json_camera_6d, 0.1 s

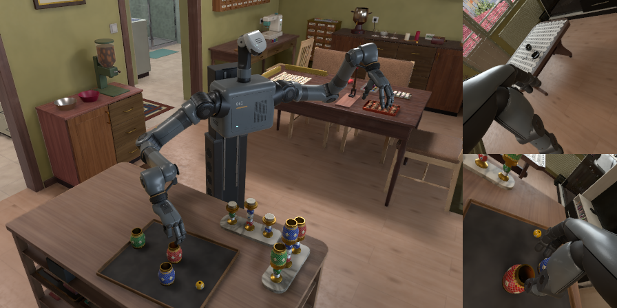R -206 292 1305, -2 87 49, 62 39 -68, 49, tips 17 14 124, 26 79 125, 6 79 125, -13 40 67. L 642 -238 1623, -2 87 49, -49 -43 76, 96, tips 17 13 122, 29 -106 123, 6 -107 125, -18 -107 121. Camera 1020, 2 -87 -49
{"right": {"position": [-0.206, 0.292, 1.305], "rotation": [0.781, -0.295, 0.551, 0.624, 0.390, -0.676], "gripper": 0.049, "thumb": [0.017, 0.014, 0.124], "index": [0.026, 0.079, 0.125], "middle": [0.006, 0.079, 0.125], "ring": [-0.013, 0.040, 0.067]}, "left": {"position": [0.642, -0.238, 1.623], "rotation": [-0.872, 0.225, -0.434, -0.489, -0.432, 0.758], "gripper": 0.096, "thumb": [0.017, 0.013, 0.122], "index": [0.029, -0.106, 0.123], "middle": [0.006, -0.107, 0.125], "ring": [-0.018, -0.107, 0.121]}}

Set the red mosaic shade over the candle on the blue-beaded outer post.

{"right": {"position": [-0.210, 0.298, 1.307], "rotation": [0.783, -0.290, 0.551, 0.622, 0.392, -0.678], "gripper": 0.049, "thumb": [0.017, 0.014, 0.124], "index": [0.027, 0.079, 0.125], "middle": [0.006, 0.079, 0.125], "ring": [-0.013, 0.040, 0.067]}, "left": {"position": [0.643, -0.238, 1.623], "rotation": [-0.872, 0.225, -0.434, -0.489, -0.433, 0.758], "gripper": 0.096, "thumb": [0.017, 0.013, 0.122], "index": [0.029, -0.106, 0.123], "middle": [0.006, -0.107, 0.125], "ring": [-0.018, -0.107, 0.121]}}
